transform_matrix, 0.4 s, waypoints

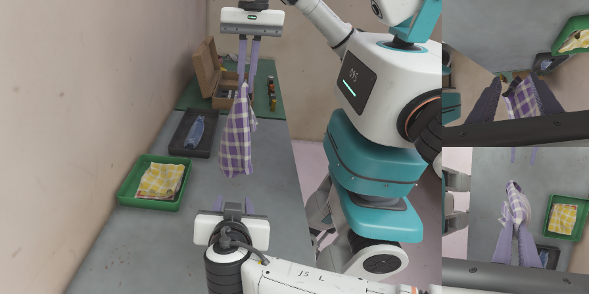R 406 45 393, 0 9 -100, 100 0 0, 11. L 405 221 177, 1 -88 -47, 100 2 -3, 53. Base. Camera 408 623 624, 7 -81 -58, -99 -12 4
right matrix: -0.001 1.000 -0.005 0.406 0.996 0.002 0.087 0.045 0.087 -0.004 -0.996 0.393; gripper: 0.011
left matrix: -0.032 0.999 0.005 0.405 0.471 0.020 -0.882 0.221 -0.881 -0.026 -0.472 0.177; gripper: 0.053
base: 0.000 0.000 0.000

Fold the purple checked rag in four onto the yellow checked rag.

right matrix: -0.001 1.000 -0.005 0.406 0.996 0.001 0.087 0.044 0.087 -0.005 -0.996 0.392; gripper: 0.006
left matrix: -0.032 0.999 0.001 0.405 0.472 0.016 -0.881 0.221 -0.881 -0.027 -0.473 0.177
base: 0.000 0.000 0.001
